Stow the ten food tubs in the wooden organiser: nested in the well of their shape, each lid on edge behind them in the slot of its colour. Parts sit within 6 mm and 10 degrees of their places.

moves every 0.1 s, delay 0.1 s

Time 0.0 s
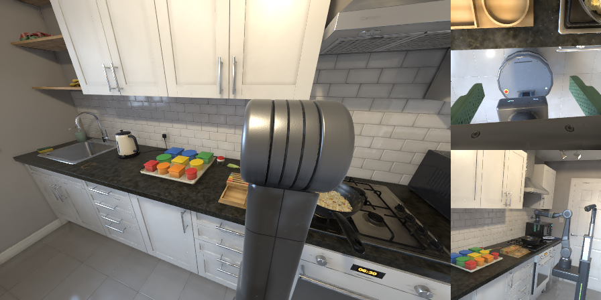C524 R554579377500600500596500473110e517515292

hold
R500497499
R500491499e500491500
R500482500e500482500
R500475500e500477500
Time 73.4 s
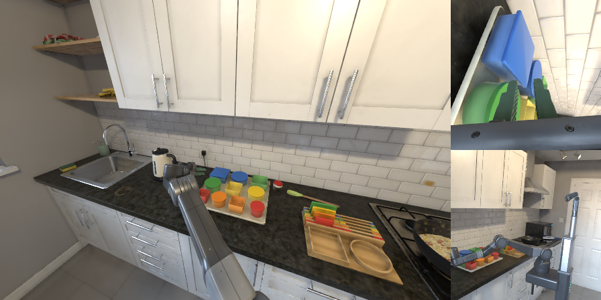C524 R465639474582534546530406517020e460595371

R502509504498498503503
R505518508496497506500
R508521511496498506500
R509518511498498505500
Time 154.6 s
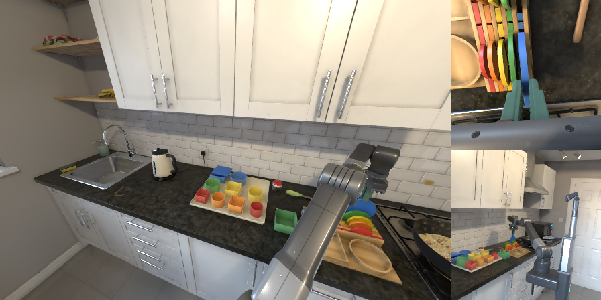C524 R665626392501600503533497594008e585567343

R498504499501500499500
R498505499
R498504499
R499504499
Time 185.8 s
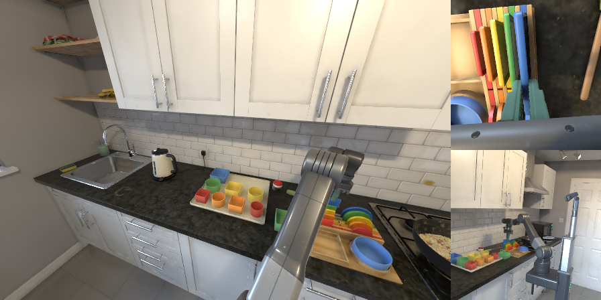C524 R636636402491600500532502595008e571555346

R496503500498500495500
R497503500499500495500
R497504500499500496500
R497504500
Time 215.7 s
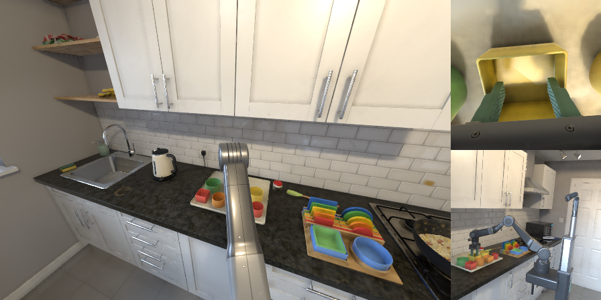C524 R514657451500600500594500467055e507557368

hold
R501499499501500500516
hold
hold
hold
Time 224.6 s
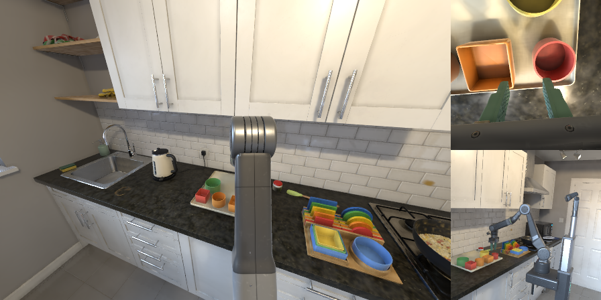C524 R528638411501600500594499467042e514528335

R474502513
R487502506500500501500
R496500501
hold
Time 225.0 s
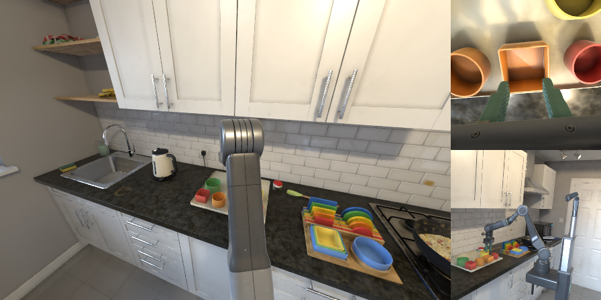C524 R517639418501600500594499467042e509531339

hold
hold
hold
R502499498
hold
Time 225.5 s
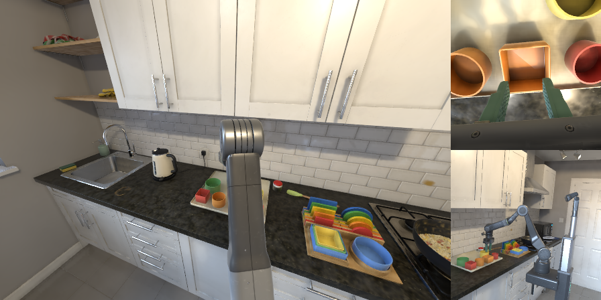C524 R517639418500600500594500467042e509531339

hold
R501500499
hold
hold
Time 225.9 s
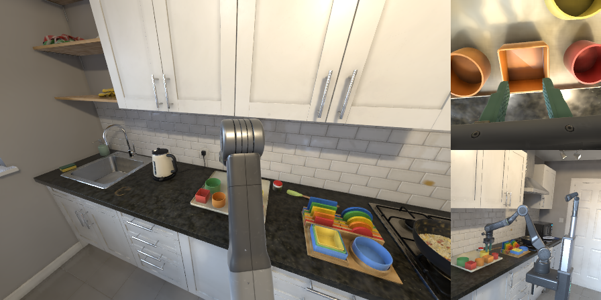C524 R517639418500600500594500467042e509531339

R500511499
R500524499
R500533500
R500533499
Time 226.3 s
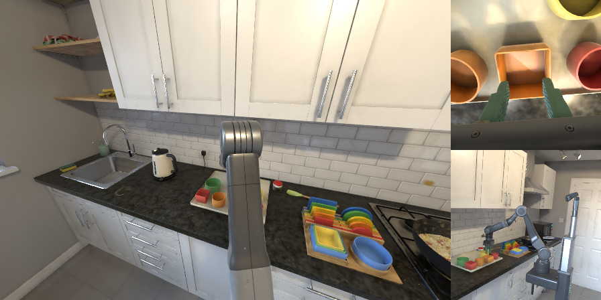C524 R517646418500600500594500467042e509532342

R500528499
R500520499
R500511498
hold
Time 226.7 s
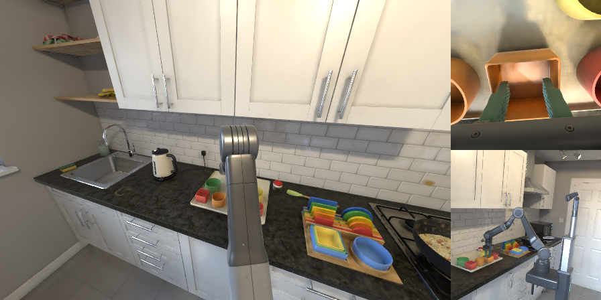C524 R517657418500600500594500467042e508537348

hold
hold
R501499499500500500517
hold
hold
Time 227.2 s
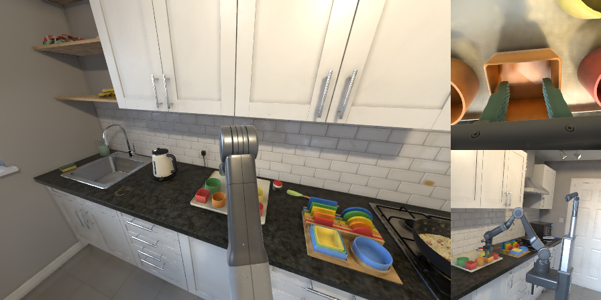C524 R517657418500600500594500467042e508537348

hold
hold
hold
R500490499
R501479499
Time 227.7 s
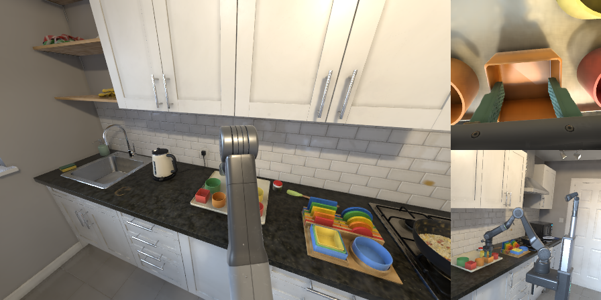C524 R517657418501600500594499467056e508537348

R504468497
R510463493
R524462485
R539465477
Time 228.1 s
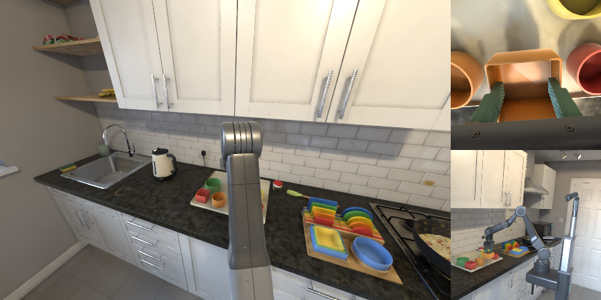C524 R519645417500600500594500467056e510532342

R550474471
R555484468
R557491467
R558495466
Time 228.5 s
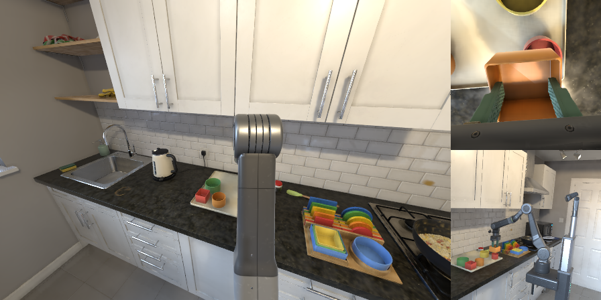C524 R538634406500600500594500467056e518525330

R558497466
R558498466
R559499467
R559501467
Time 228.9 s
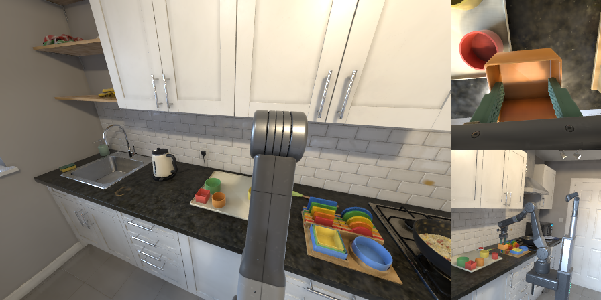C524 R563633392500600500594500467056e527523323

R559501468
R558502468
R559503468
R558505469
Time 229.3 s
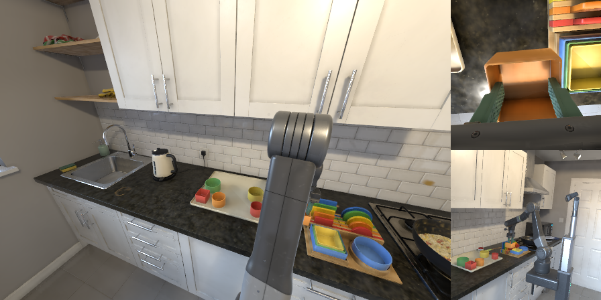C524 R587633378499600500594501467056e536523320

R553509473
R545514477
R530519485
R516520492
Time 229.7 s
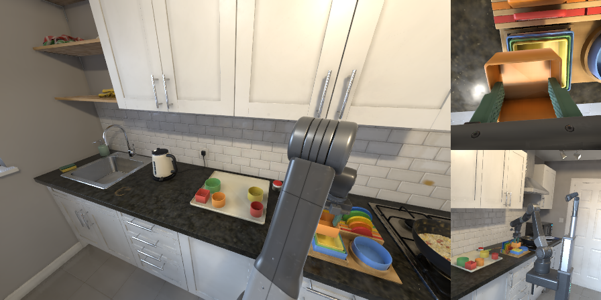C524 R610637367499600500594501467056e548527321

R506513497
R501504499
hold
hold
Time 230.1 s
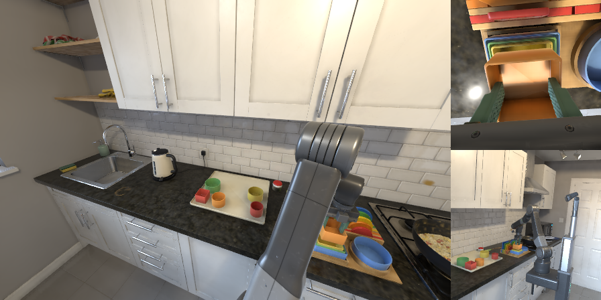C524 R614643365500600500594500467056e552529323

hold
hold
R498499500
R497499500
hold
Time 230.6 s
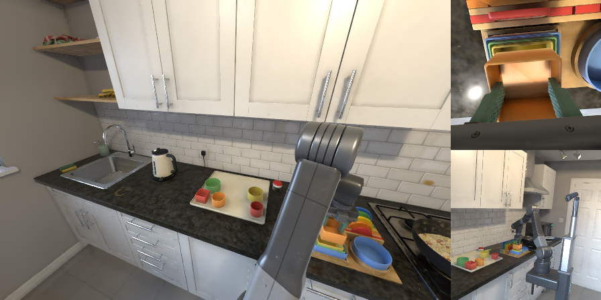C524 R614643365500600500594500467056e552529323

hold
hold
R499505499
R499511499
R499514499
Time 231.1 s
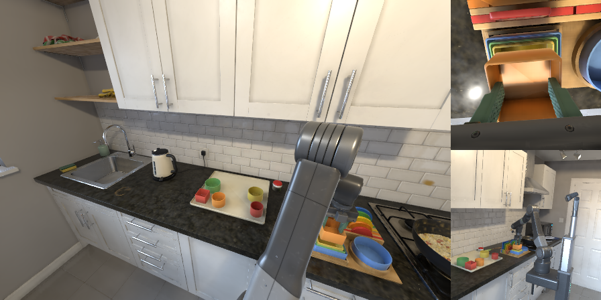C524 R614643365500600500594500467056e552529323

R499514499
R499518499
R499522499
R499522500
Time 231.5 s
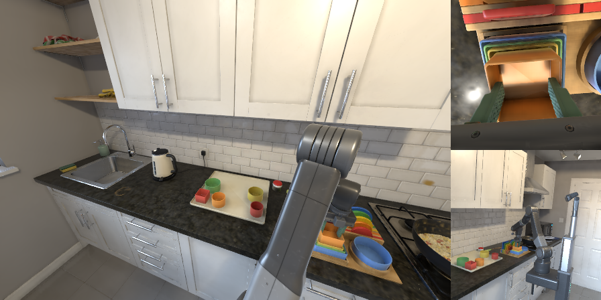C524 R614651365500600500594500467056e555532326

R499518500
R498510499
hold
hold
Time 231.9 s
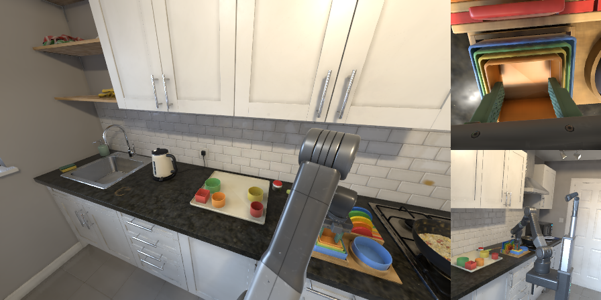C524 R614658365500600500594500467056e558535329

hold
R499499500500500500490
R499499499500500500490
R499499499500500500490
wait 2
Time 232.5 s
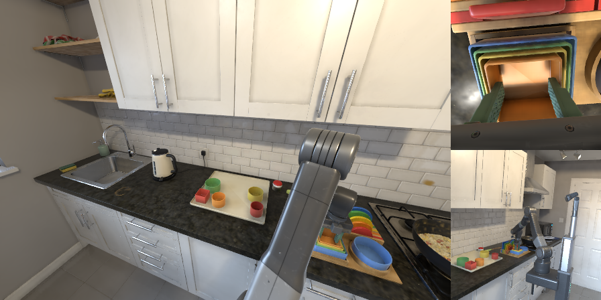C524 R614658365500600500594500467056e558535329

R499500499500500500484
hold
hold
hold
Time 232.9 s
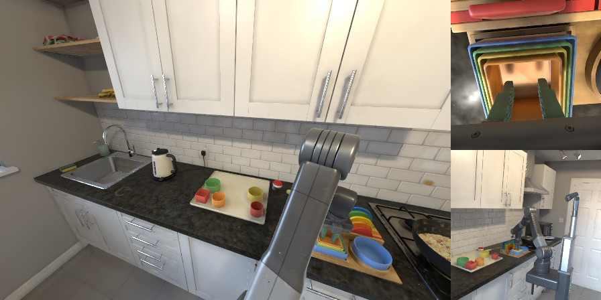C524 R614659365500600500594500467030e558535329

hold
R499489499
R496480501
R484476506
R469479513
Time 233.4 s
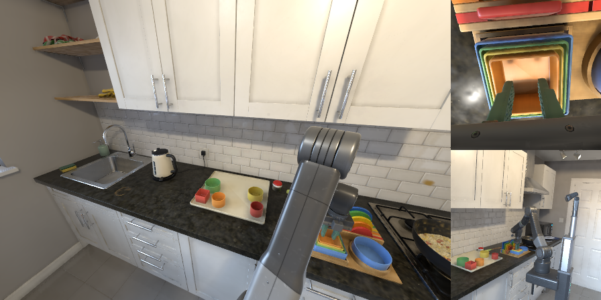C524 R613653366500600500594500467030e556533327

R455484520
R445489525
R440492527
R439493527
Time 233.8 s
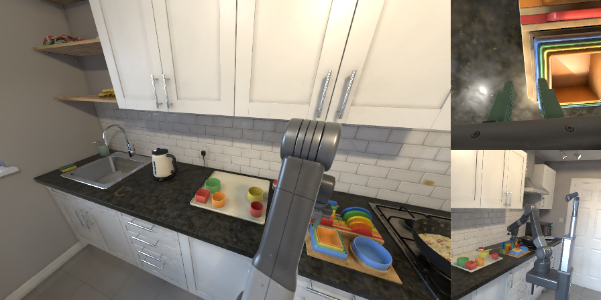C524 R593647375500600500594500467030e545528326

R439494527
R439495527
R440495528
R440495528
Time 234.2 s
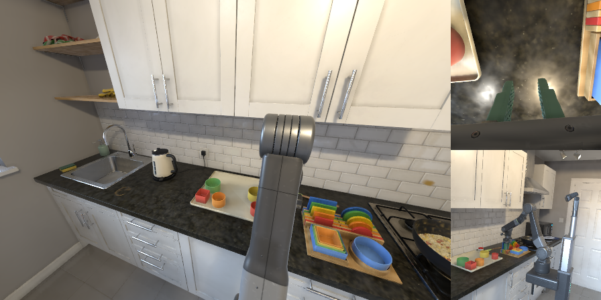C524 R568645387501600500594499467030e532526327

R440494528501499501500
R440494528
R440494528
R440495528
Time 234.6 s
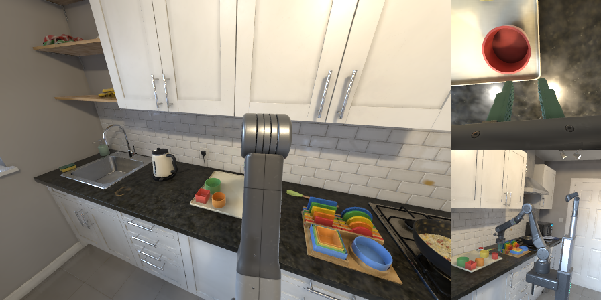C524 R543643399501600500595499468030e521525330

R440494528
R440494529
R440494529
R440495528
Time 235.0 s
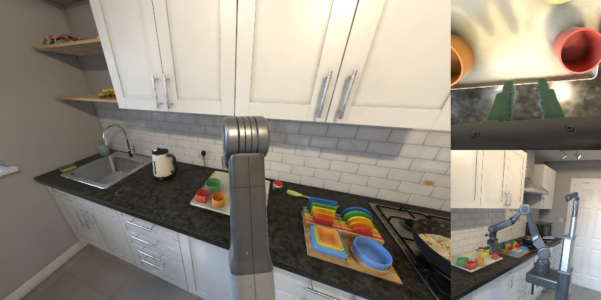C524 R517641411501600500595499468030e511528335

R440494528
R441494528
R441494528
R442495527
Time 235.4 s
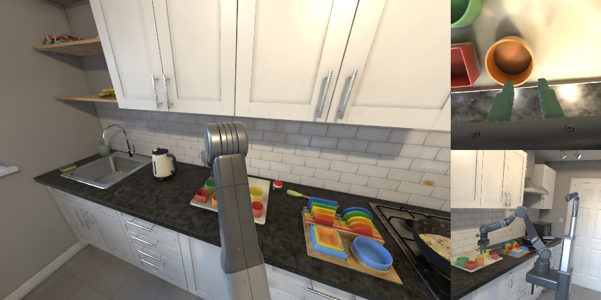C524 R492639423501600500595499468030e500533341

R446496525
R453497521
R465501516
R476504511
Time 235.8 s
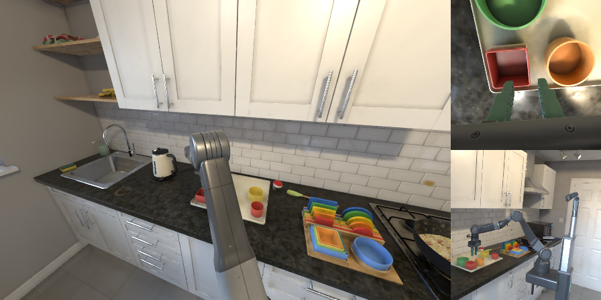C524 R470637433501600500595499468030e489541349

R488503505
hold
hold
R501499499500499500500
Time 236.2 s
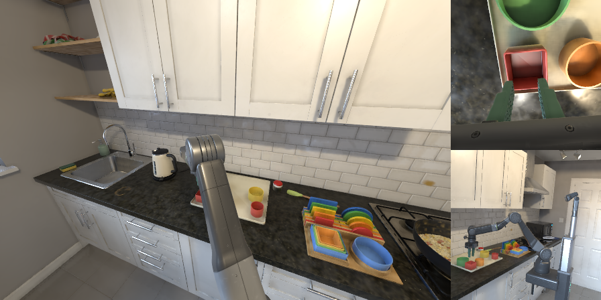C524 R465639436500600500595500468030e485545352

hold
hold
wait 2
R502499498
R503498498
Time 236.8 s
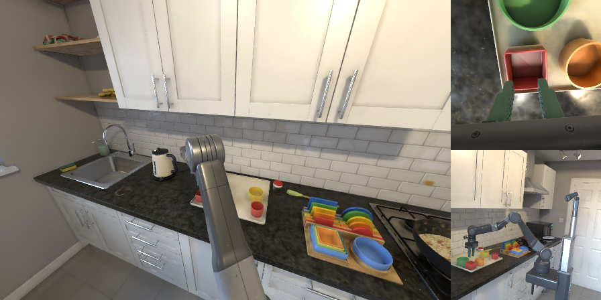C524 R465639436500600500595500469030e485545352

hold
R502499499
hold
hold
R500511498
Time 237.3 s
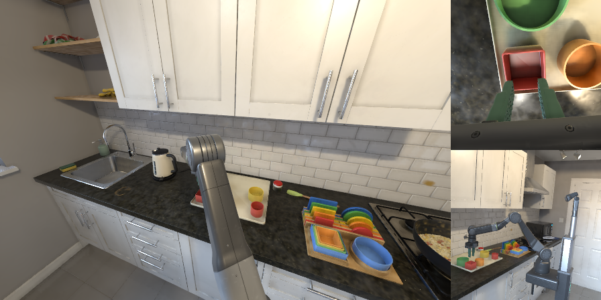C524 R466639436500600500595500469030e485545352

R500524499
R500533499
R500533499
R501527498
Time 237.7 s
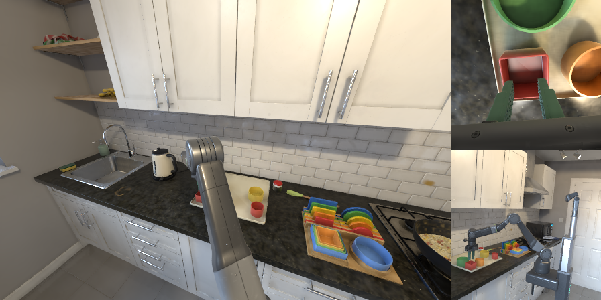C524 R466648436501600500595499469030e484548354

R501520498
R501510499
hold
hold
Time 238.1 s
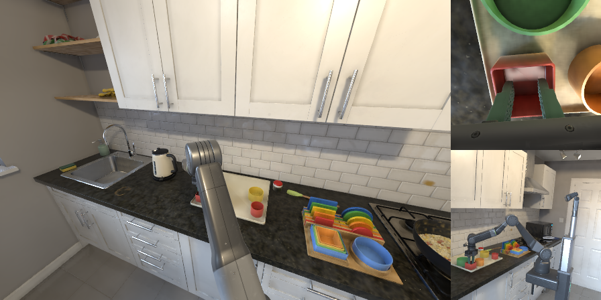C524 R466657436501600500595499469030e483551357

R501499499
R501499499500500500517
hold
R500499499
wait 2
